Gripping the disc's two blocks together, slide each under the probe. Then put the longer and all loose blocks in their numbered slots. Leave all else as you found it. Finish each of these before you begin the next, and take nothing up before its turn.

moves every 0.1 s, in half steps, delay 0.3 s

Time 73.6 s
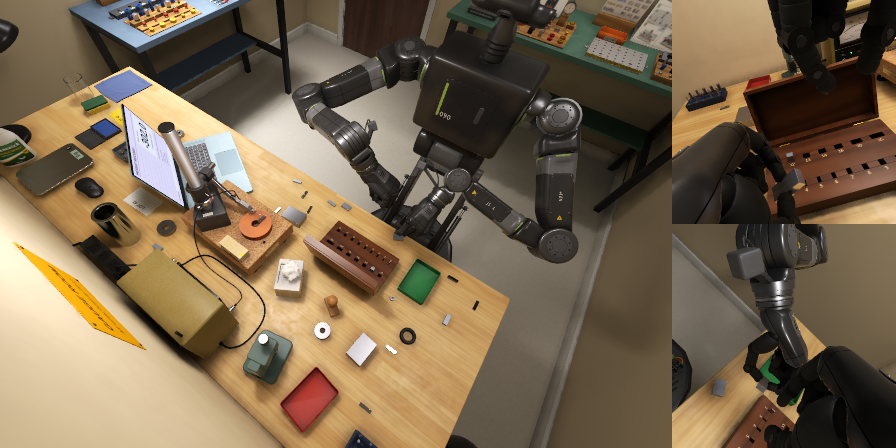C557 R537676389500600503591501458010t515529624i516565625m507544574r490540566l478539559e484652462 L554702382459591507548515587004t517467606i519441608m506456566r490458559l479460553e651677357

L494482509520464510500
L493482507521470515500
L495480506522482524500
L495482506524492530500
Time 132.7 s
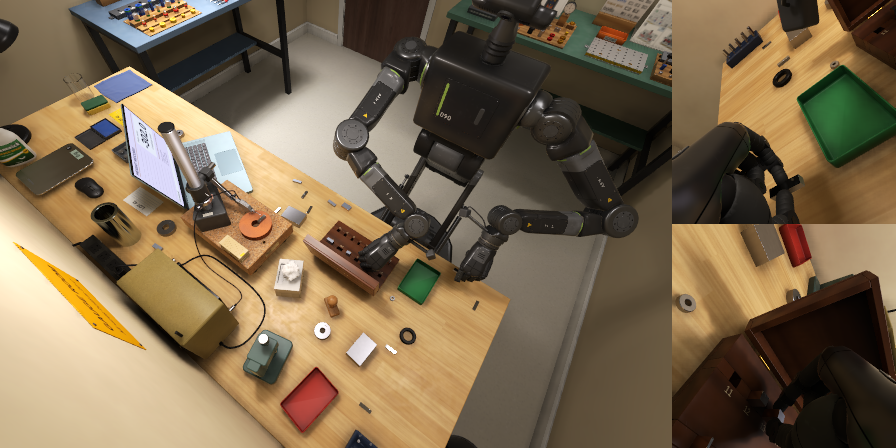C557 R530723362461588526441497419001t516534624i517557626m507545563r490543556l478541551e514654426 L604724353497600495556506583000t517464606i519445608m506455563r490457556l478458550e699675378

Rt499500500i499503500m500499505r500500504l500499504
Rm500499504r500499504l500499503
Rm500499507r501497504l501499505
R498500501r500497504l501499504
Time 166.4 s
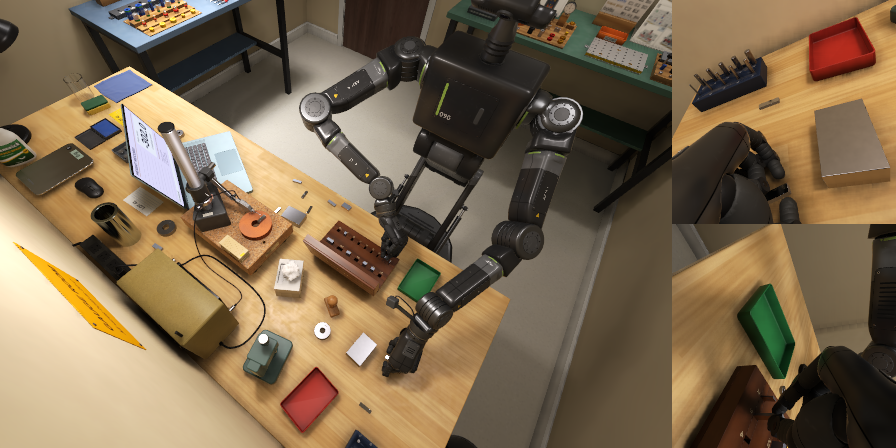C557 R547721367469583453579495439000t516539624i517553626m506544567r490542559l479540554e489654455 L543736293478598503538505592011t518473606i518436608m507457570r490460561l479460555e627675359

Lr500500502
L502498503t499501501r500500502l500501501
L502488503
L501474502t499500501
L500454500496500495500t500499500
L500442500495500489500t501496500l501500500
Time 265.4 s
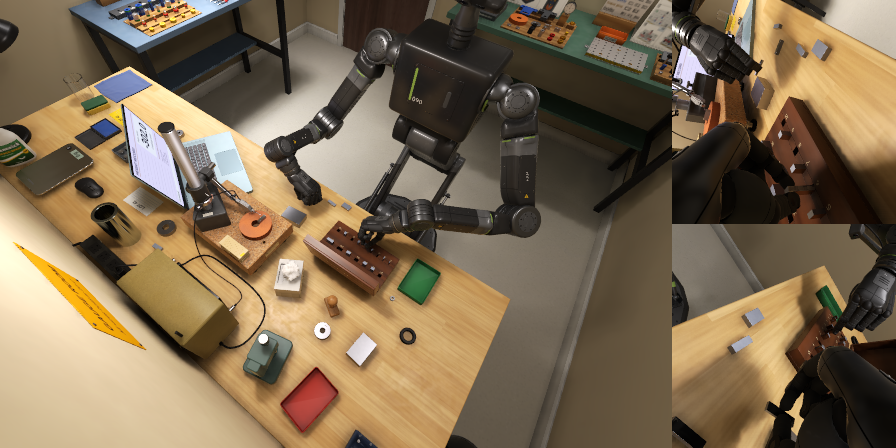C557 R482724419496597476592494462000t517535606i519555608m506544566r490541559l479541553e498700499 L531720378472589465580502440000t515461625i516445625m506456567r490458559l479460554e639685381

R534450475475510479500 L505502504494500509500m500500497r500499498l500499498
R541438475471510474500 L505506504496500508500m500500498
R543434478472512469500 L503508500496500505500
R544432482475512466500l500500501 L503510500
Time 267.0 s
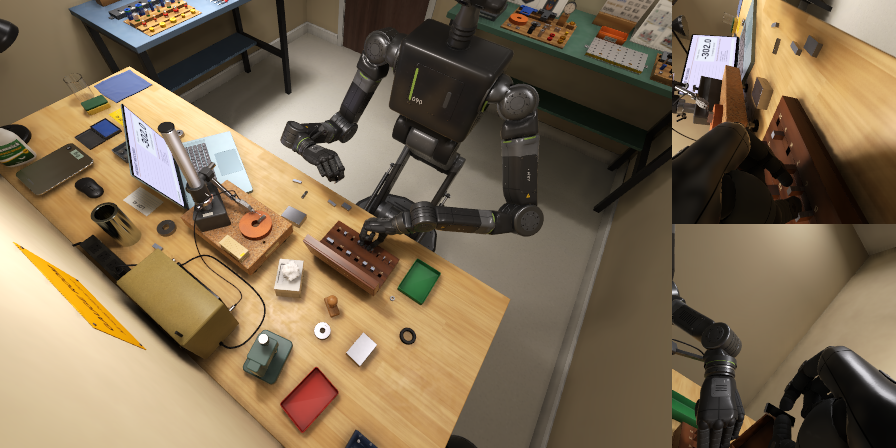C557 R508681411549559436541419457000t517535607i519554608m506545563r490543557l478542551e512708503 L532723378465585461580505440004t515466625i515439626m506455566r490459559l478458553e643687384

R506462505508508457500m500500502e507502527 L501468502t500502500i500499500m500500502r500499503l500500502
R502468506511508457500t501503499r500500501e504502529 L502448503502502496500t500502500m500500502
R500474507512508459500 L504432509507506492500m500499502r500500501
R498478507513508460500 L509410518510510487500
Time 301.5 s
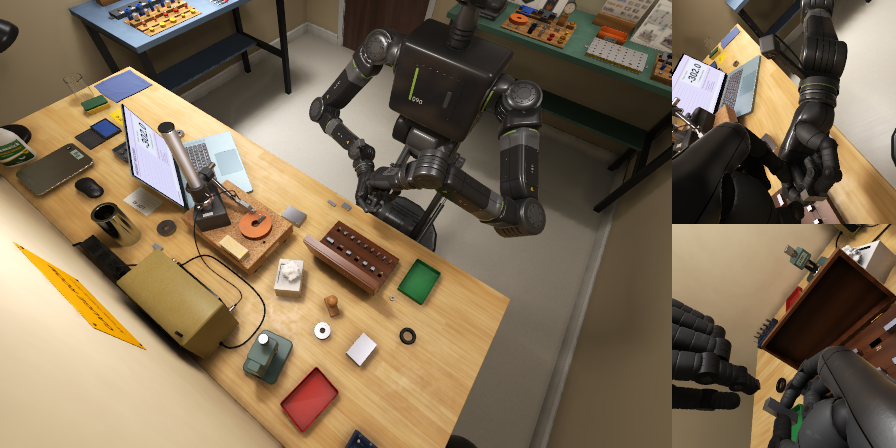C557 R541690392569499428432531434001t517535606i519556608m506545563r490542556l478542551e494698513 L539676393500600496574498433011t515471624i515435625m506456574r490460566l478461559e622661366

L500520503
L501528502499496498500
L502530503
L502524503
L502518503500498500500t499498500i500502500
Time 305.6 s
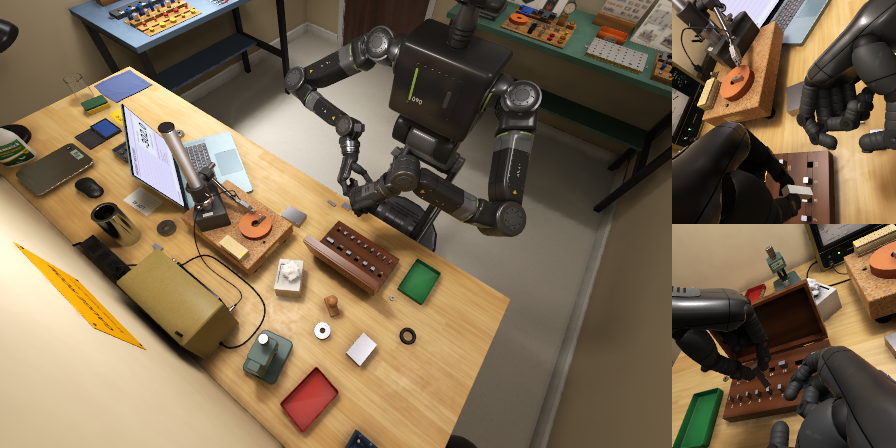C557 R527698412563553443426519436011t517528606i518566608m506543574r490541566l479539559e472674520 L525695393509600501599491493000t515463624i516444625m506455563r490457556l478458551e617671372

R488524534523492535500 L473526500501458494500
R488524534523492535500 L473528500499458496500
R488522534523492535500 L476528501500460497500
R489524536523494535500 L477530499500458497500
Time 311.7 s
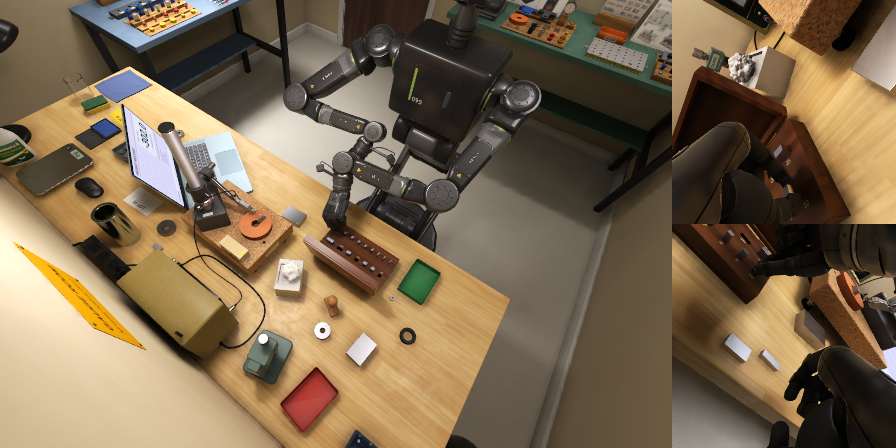C557 R513724445479597511435495424011t517528606i518566608m506543574r490541566l479539559e473676500 L509723395530593477557502582000t516464624i516444625m506455563r490457556l478458551e581676393

R503498500 Lt501502500i500498500
Lt500502500i499498500
Li499498500m500500501
Li499498500m500499503r500501502l501502503
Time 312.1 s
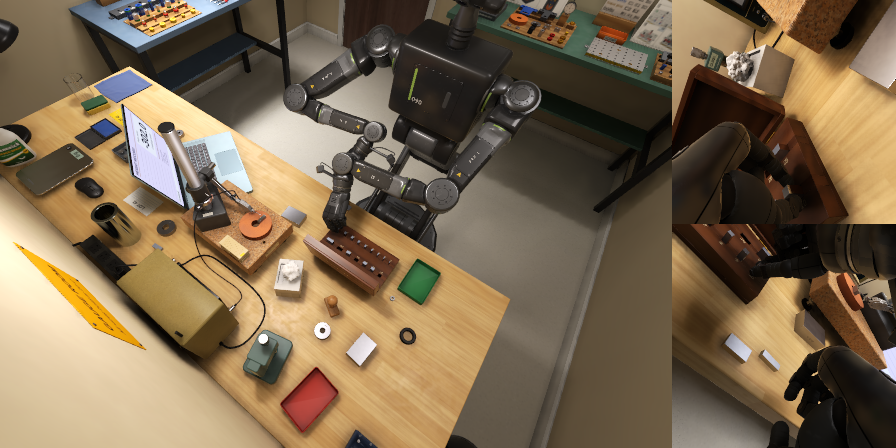C557 R513724445479597511435494424011t517528606i518566608m506543574r490541566l479539559e473676499 L509724394530593477557502582002t516465624i516443625m506455563r490457556l478458551e581674392

Lt499501500i500498500m500501506r500502506l501502506
Li500498500m500504506r500501504e496488495
Lm500501506r500503504l500500502
Lm500500505r500502503l500500502
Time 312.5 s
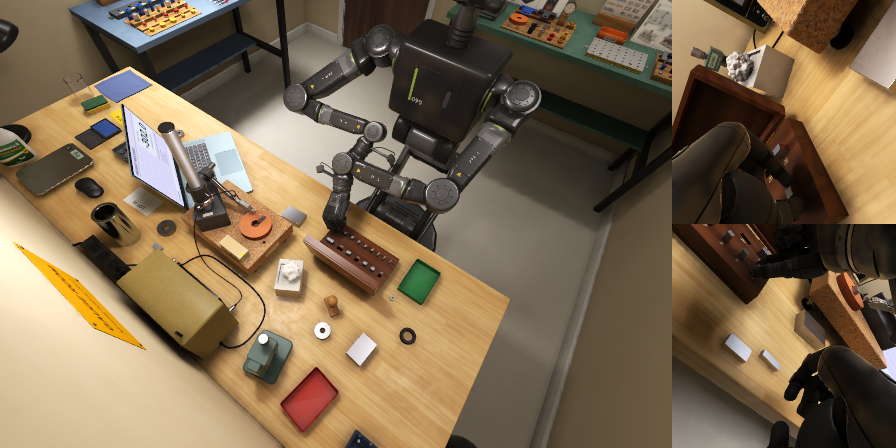C557 R513724445479597511435494424011t517528606i518566608m506543574r490541566l479539559e473676499 L509724394530593477557502582005t516467624i516440625m506455564r490457556l478459552e581674392

Lr500501503
Ll500501502
L503496500r500500502l500500502
Lm500500501r500500502
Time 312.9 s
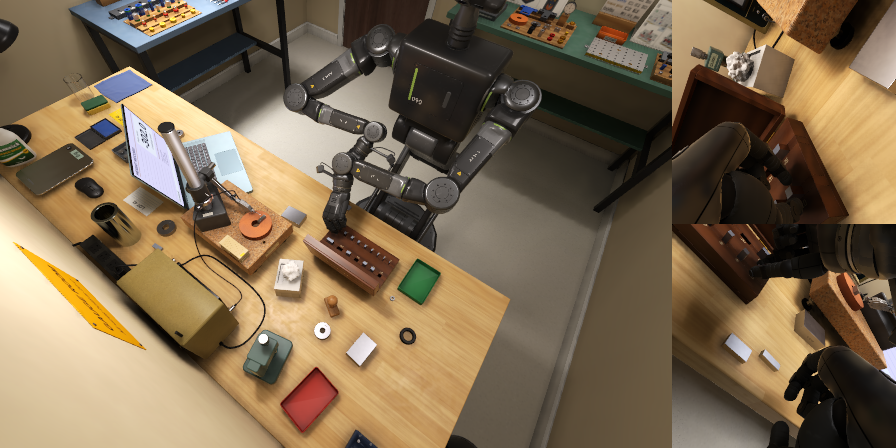C557 R513724445479597511435494424011t517528606i518566608m506543574r490541566l479539559e473676500 L509724394530593477557502582006t515468624i516438625m507457571r490460562l479460556e580673392

L502488499r500499501
L502476499r500499501
L503466500503504500500
L507462500504512499500
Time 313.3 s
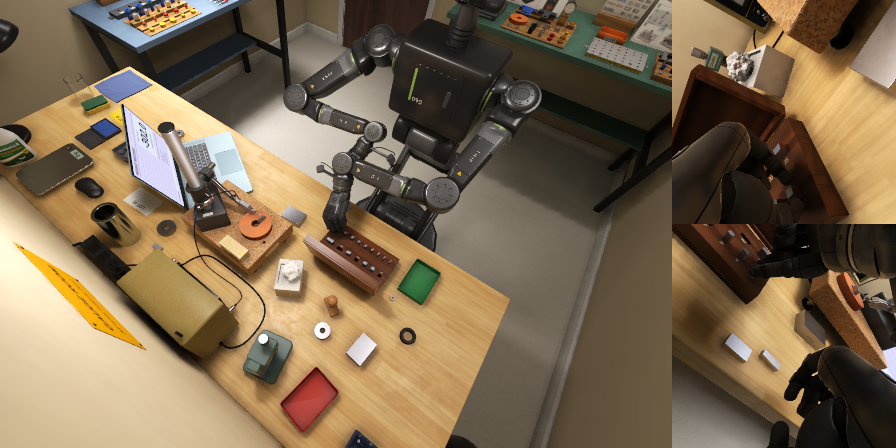C557 R513724445479597511435494424011t517528606i518566608m506543574r490541566l479539559e473676500 L509724395530593477557502582006t515468624i516438625m507457574r490461565l478461559e580673392

L512460499506522501500
L514460499508532501500
L520462500510538500500e541476455
L522462499510540500500
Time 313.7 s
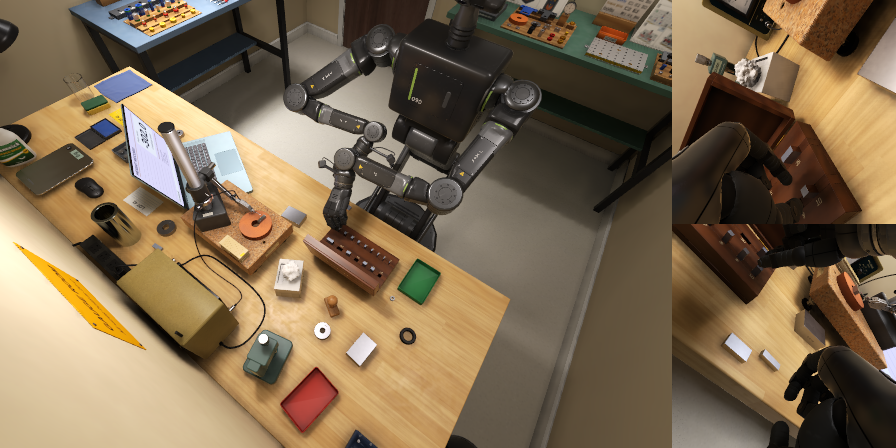C557 R513724445479597511435494424011t517528606i518566608m506543574r490541566l479539559e473676499 L509718394529593477560501580006t515468624i516438625m507457574r490460566l478461560e581671389

L524462499510540500500
L524464499513540500500
R499496496 L526462498513540500500
R493492488 L526462498511540502500e553492468
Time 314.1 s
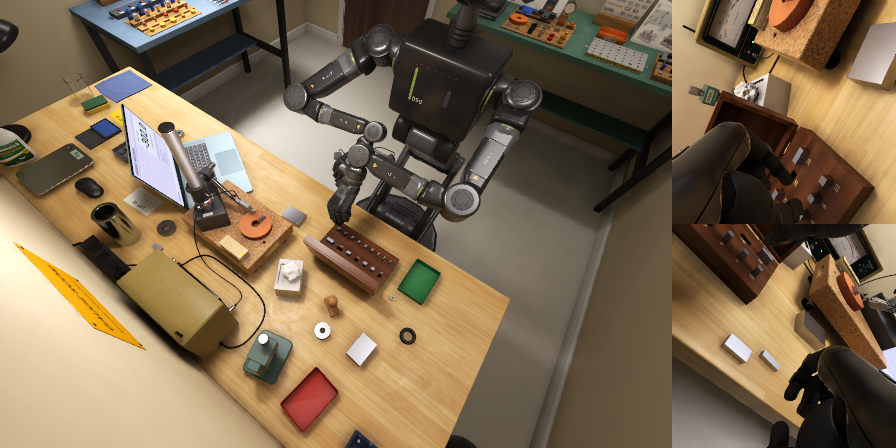C557 R513724445479597511435494424011t517528606i518566608m506543574r490541566l479539559e473676500 L512710394523595476579496561006t515468624i516438625m507457574r490460566l478461560e588666381

R481488472 L528464497510538500500
R468482454 L528466497510538500500
R458482439e485470484 L528464497511540502500
R453492433e487470482 L526464498511540502500
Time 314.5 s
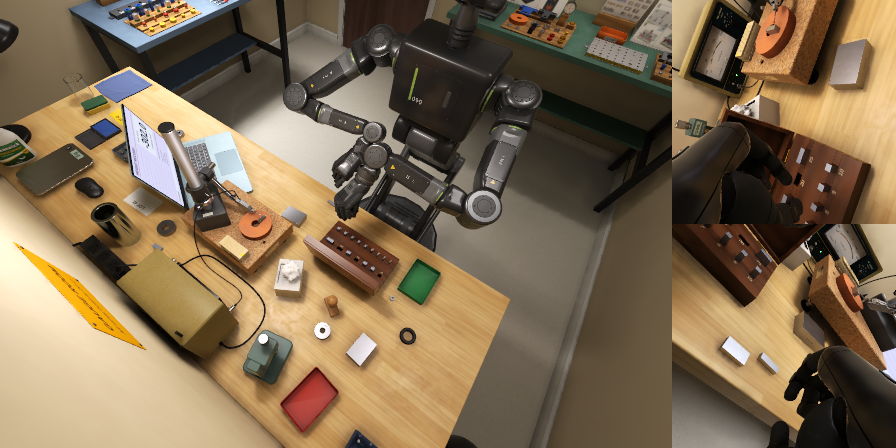C557 R512724444479597511435494424011t517528606i518566608m506543574r490541566l479539559e472675499 L517703394516596478593493537006t515468624i516438625m507457574r490460566l478461560e598663374

R461504444 L528464497513540500500
R477514465 L528466497512540499500
R490516487 L529466499510540500500
R498508497 L527464500511540502500
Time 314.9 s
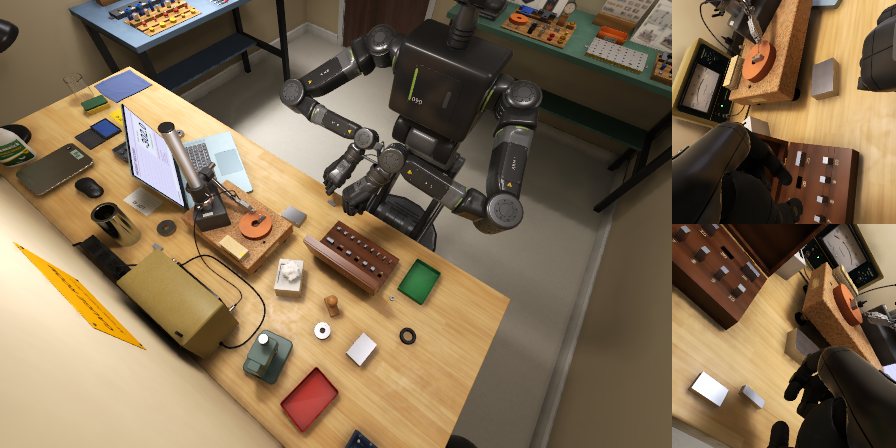C557 R505722434479597512435495424011t517528606i518566608m506543574r490541566l479539559e470671497 L521698394511598481599492514006t515468624i516438625m507457574r490460566l478461560e608660369

L527464500511540502500
L528466497512540499500
L528466497512540499500
L528466497510540500500
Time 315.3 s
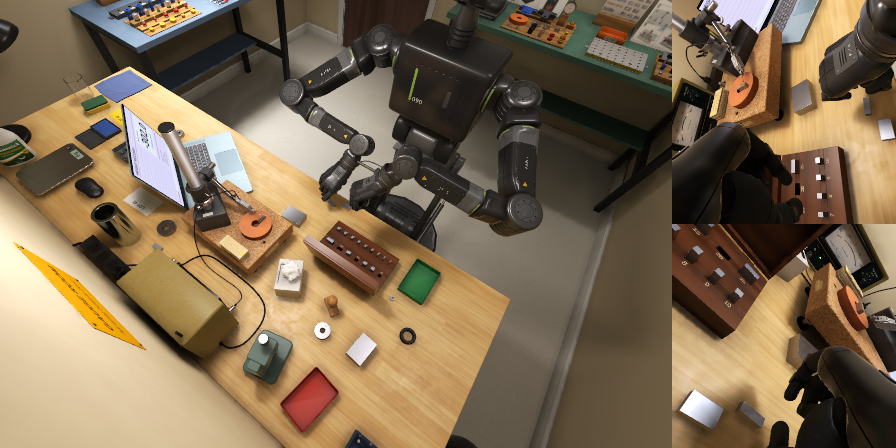C557 R501724429479597511435495424011t517528606i518566608m506543574r490541566l479539559e470670496 L526690393505599486598492483006t515468624i516438625m507457574r490460566l478461560e617656365

L526466498511540502500
L528466497510540500500
L527466500512540499500
L526468498510538500500
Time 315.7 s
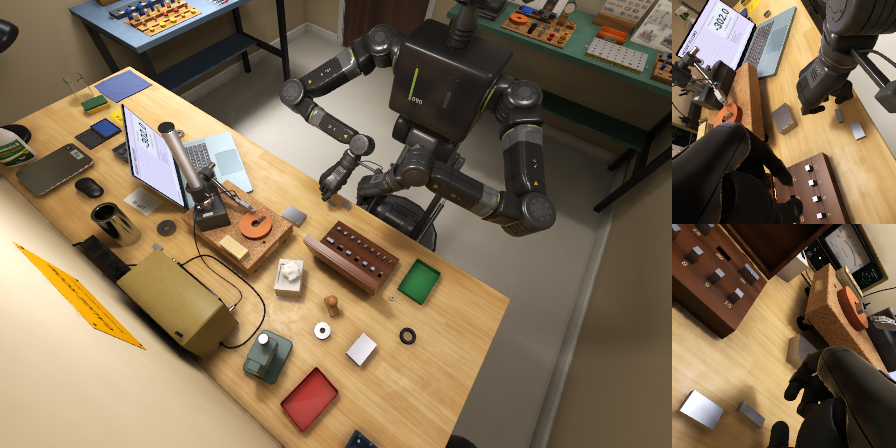C557 R502724429479597511435494424011t517528606i518566608m506543574r490541566l479539559e470670496 L531684393503600492590494456006t515468624i516438625m507457574r490460566l478461560e623653364

L523472498510534500500
L517480500507524500500
L511488502504514499500
L506494501
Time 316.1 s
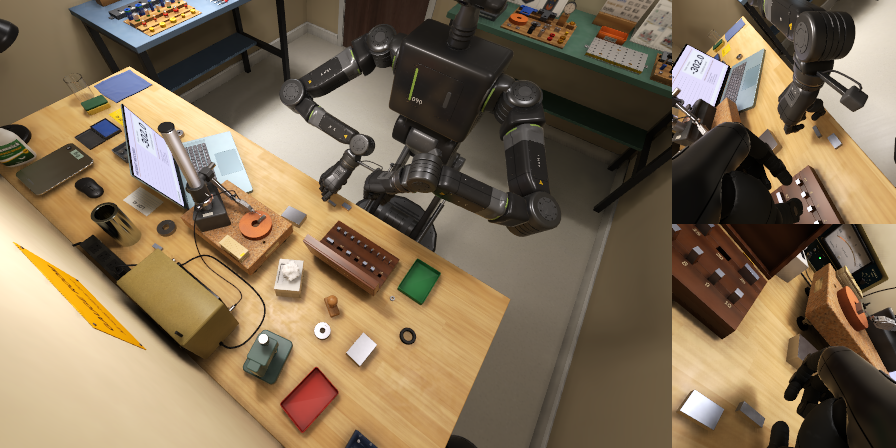C557 R502724429479597511435494424011t517528606i518566608m506543574r490541566l479539559e470670496 L536678392501600499575498434006t515468624i516438625m507457574r490460566l478461560e625652363

L503496500500502500500
hold
hold
hold
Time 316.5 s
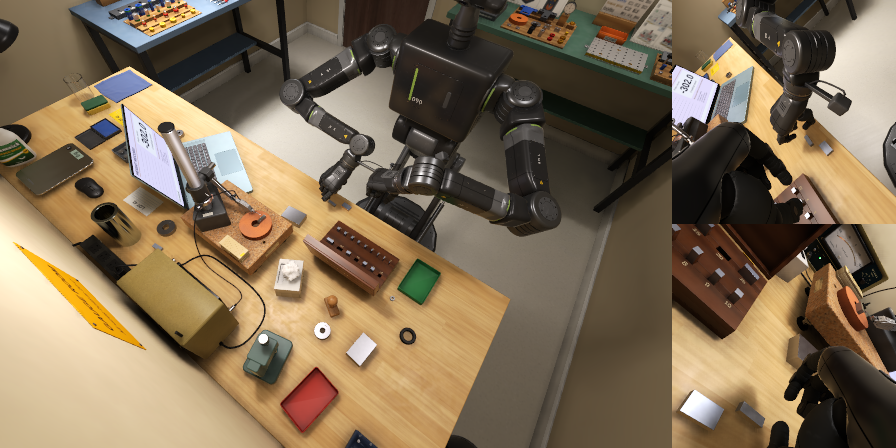C557 R502724429479597511435494424011t517528606i518566608m506543574r490541566l479539559e470670496 L538676392501600502569500428006t515468624i516438625m507457574r490460566l478461560e624652363

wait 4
R500510503
R500522503
R500536503500500503500
R501542502
R501540502
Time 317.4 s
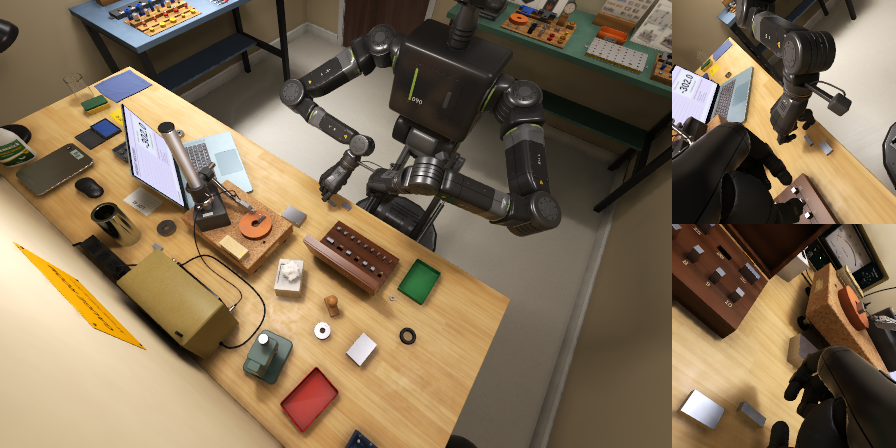C557 R502725429479597511435494424011t517528606i518566608m506543574r490541566l479539559e470670496 L538676392501600501569500428006t515468624i516438625m507457574r490460566l478461560e624651363

R501534502
R501522502
R501516502
hold
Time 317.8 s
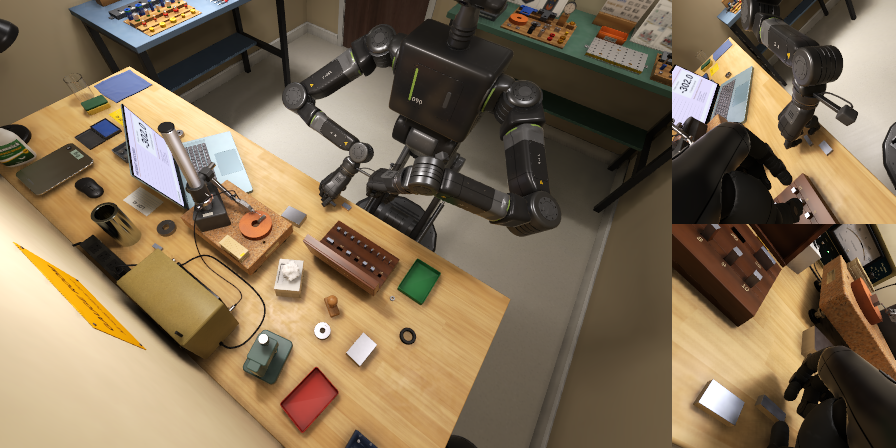C557 R501733429477597511435494424011t517528606i518566608m506543574r490541566l479539559e472674497 L538676392501600501569500428006t515468624i516438625m507457574r490460566l478461560e624652363

hold
Rt501499501
Rt501504501i500495500
hold
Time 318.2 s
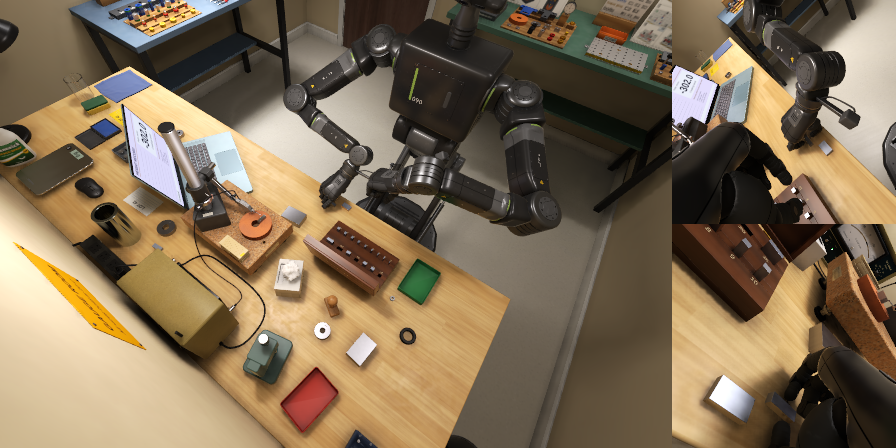C557 R502736429478597511435494424010t517529605i518566608m506543574r490541566l479539559e473675497 L538676392501600501569500428006t515468624i516438625m507457574r490460566l478461560e624651363

Ri501495500
Ri501495500
Ri501495500
Rt500502500i500495500
Rt500503500i500495500
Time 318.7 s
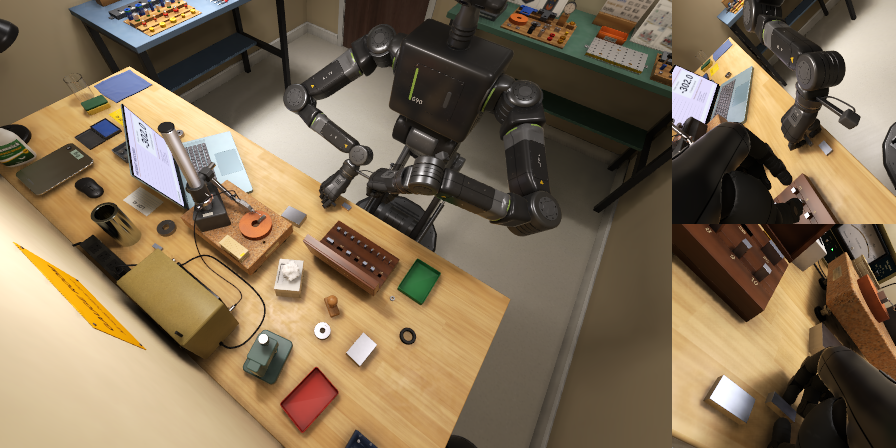C557 R502736429478597511435494424005t517532606i518561608m506543574r490541566l479539559e473675497 L538676392501600501569500428006t515468624i516438625m507457574r490460566l478461560e624652363

Rt501499500i499500500
Rt501502499i500498499m500500499r500500499
Rt501504498i501496498m500500497r500500497l500500497
Rt501505498i501495498
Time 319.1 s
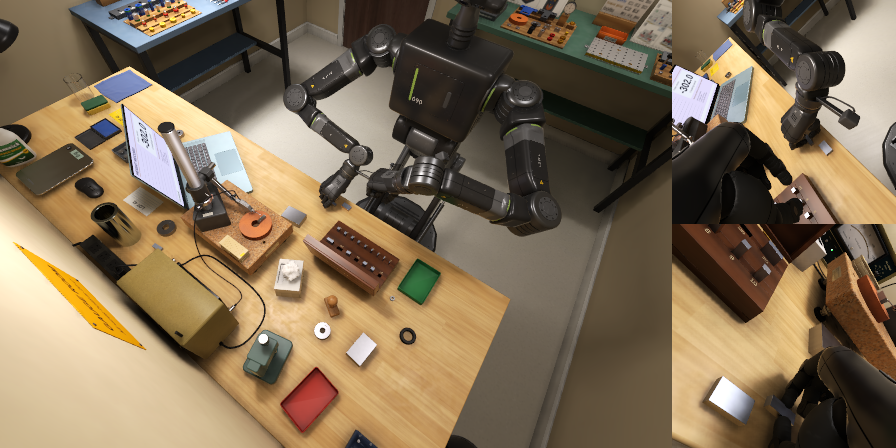C557 R501736429478597511435493424001t517533606i519556608m506543574r490541566l479539559e473675497 L538676392501600501569500428006t515468624i516438625m507457574r490460566l478461560e624652363

Rm500500497r500500497
R500498503t501505498i501494497m500500497r499500497l501501498e496494495
R500494503m500500497l501501498
R501488502m500500497r500500497l500501498
R501482502t500503498i501495498m500500497l500500498
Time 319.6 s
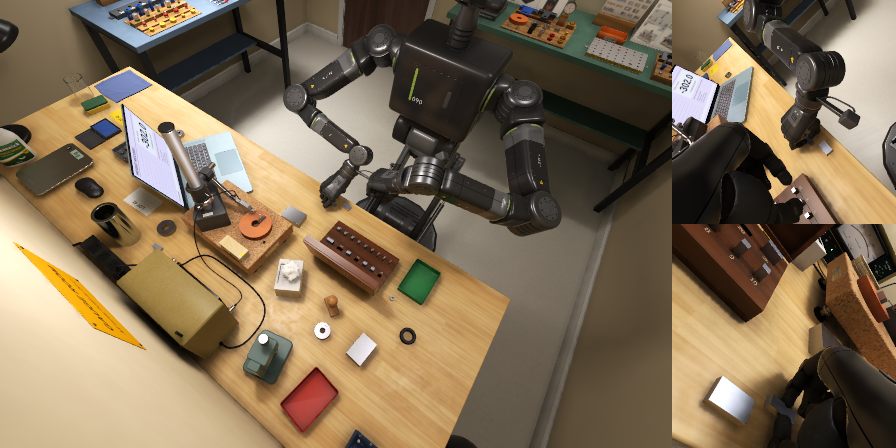C557 R501736429478597511435493424001t517534606i519556607m506543571r491540563l479539556e473675497 L538676392501600501569500428006t515468624i516438625m507457574r490460566l478461560e624652363

R501470502t500502499i500497499m500500497r500501497l500500498
R501454502m500501499r500501499
R500446500
R500452500m500501501l500500501
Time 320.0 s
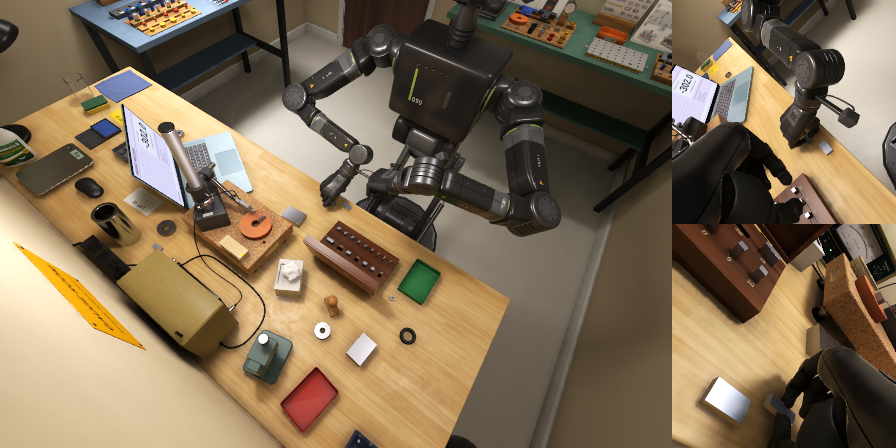C557 R501735429477597511435494424001t518534606i519556608m506543567r490540560l479541554e472674497 L538676392501600501569500428006t515468624i516438625m507457574r490460566l478461560e624652363

R501468502
R501482502
hold
hold
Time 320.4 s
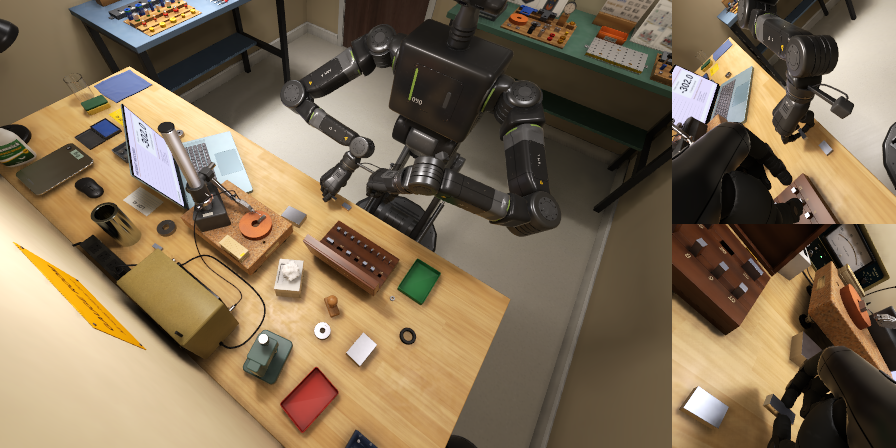C557 R501726429477597511435493424001t518534606i518556608m506544566r490541558l479541553e470671496 L538676392501600501569500428006t515468624i516438625m507457574r490460566l478461560e624652363

hold
R504492499496500495500 L500498500499500498500t500503500i500497500
R506484498493502490500 L498498501499502498500
R506472495487504482500e487482520 L497498502498502497500i499498500
R510464493483506473500 L498498504499502496500
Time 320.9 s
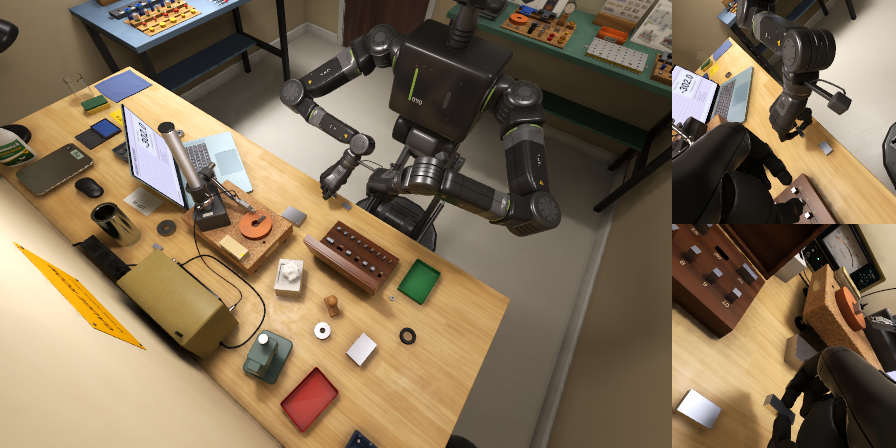C557 R501724429477597511435494424001t518534606i518556608m506544566r490541559l478541553e470671496 L538676392501600501569500428006t515468624i516438625m507457574r490460566l478461560e624652363

R513456488479508468500
R519458489478508467500 L501498502
R522460483478508467500
R524464482478508467500
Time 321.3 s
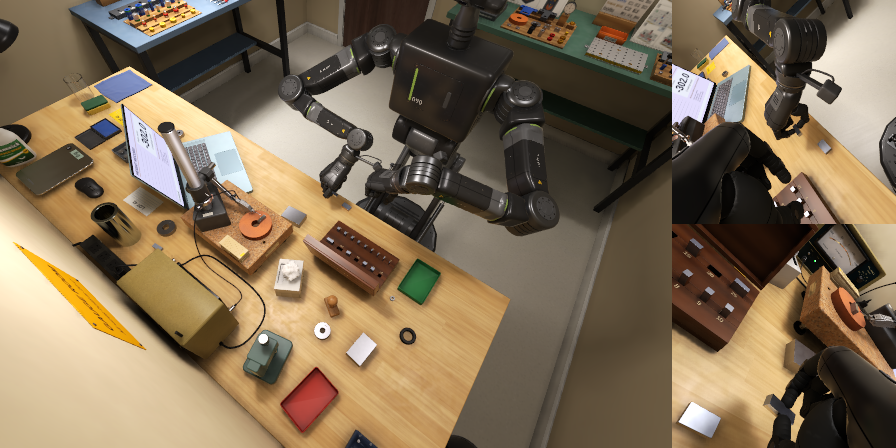C557 R503719428488599504433495426001t518534606i518556608m506544566r490541559l478541553e468668500 L537676392503600500568498427010t515471624i515436625m507457574r490460566l478461560e623651363

R525466479478508467500
R526468481475508466500
R526468481475508466500e501498524
R527470480475508466500e499498523
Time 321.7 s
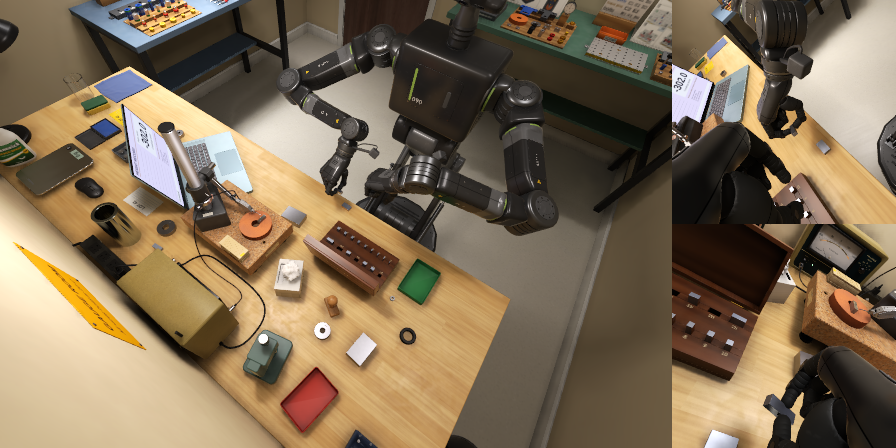C557 R507712424510599489428500430001t518534606i518556608m506544566r490541559l478541553e467667505 L537676392504600501568498427010t515471624i515436625m507457574r490460566l478461560e622651363

R529470479478508467500
R528472477478508467500
R528472477478508467500
R529474476475508466500
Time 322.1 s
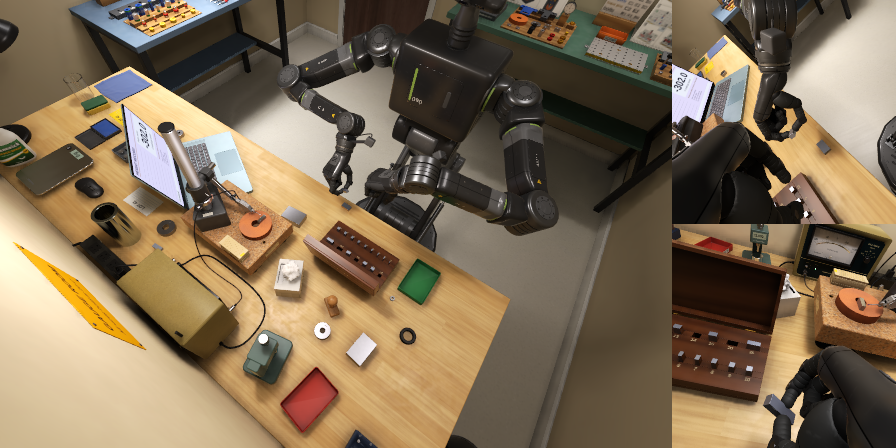C557 R513706419531591472425505434001t518534606i518556608m506544566r490541559l478541553e467667510 L537676392504600501568498427010t515471624i515436625m507457574r490460566l478461560e622651363

R531476477476508468500
R531478477478508467500
R532478476478508467500t499501499m500500501r500500501
R531478475477508465500e519530506
